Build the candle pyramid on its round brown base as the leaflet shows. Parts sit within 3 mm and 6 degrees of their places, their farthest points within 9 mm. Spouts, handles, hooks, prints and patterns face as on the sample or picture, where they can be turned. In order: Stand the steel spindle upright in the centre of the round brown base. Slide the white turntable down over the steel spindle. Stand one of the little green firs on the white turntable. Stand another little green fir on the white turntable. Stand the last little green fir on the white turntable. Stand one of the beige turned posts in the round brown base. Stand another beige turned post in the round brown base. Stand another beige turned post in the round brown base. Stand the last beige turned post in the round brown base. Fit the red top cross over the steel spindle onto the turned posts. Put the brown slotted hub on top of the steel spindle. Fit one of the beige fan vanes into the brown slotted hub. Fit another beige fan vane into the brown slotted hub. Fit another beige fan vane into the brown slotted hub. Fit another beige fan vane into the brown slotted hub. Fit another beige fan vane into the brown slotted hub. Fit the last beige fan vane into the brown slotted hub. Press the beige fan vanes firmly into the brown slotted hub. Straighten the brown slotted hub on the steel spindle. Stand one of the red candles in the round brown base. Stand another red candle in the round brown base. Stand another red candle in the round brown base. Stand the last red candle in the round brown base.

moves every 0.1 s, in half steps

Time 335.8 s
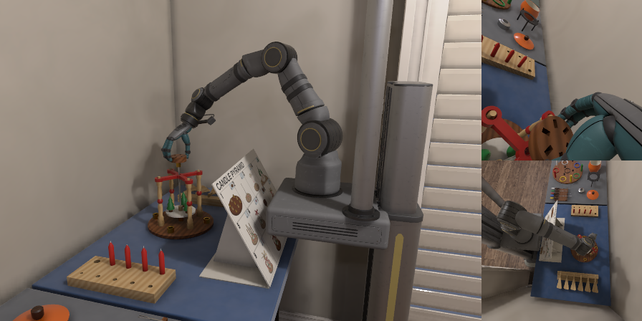C514 R446568540500600500417500445049t513508605i520570605m505570605e528488522

hold
hold
hold
Rt501513499i499494500m500493499
R499498503t500505500i500498500m500498500
Rt500499500i500501500m500501500
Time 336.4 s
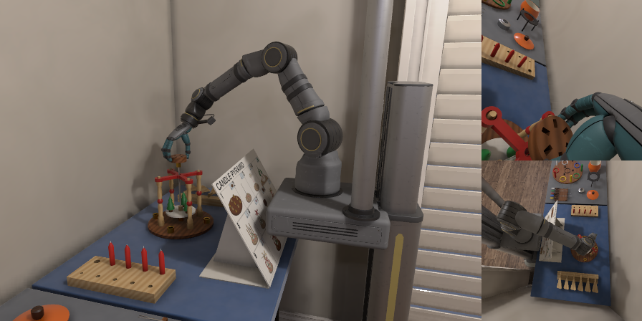C514 R446568540500600500417500445051t514508605i520571605m505571605e528488522

Rt500499500i500501500m500501500
R500500500t500498500i500502500m500502500
Rt500498500i500502500m500502500
Rt500495500i500506500m500506500
Rt499493500i500507500m500507500
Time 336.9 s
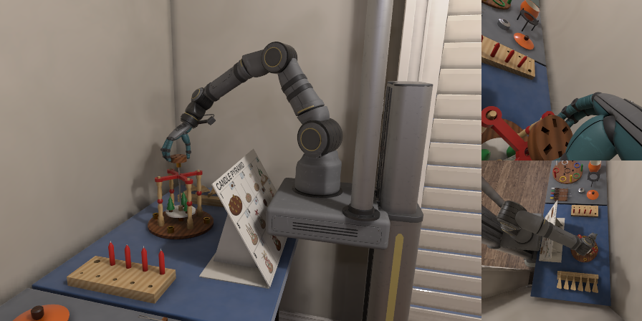C514 R446568540500600500417500445060t514503605i520576605m506575605e528488522

hold
Rt499497500
R500494500
R500478500
R499462503
R500458507501502502500
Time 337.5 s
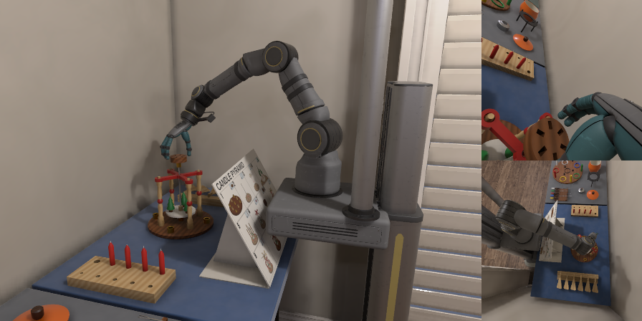C514 R446565540500600500417500445068t513499605i520580605m506579605e528487521

R499466513501504502500
R500480510
hold
hold
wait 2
Rt500499500i499502500m499494499
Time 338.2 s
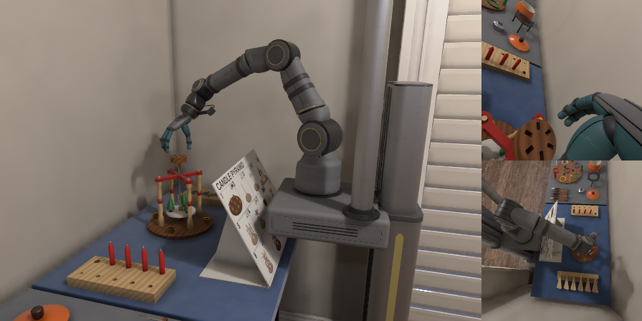C514 R446560541499600501416500446068t513499605i520580605m506579605e529486520

Rt500496500i497505500m499480492
Rt500493499i494508499m499463476
Rt500492499i494507499m500465464
Rm501478470
hold
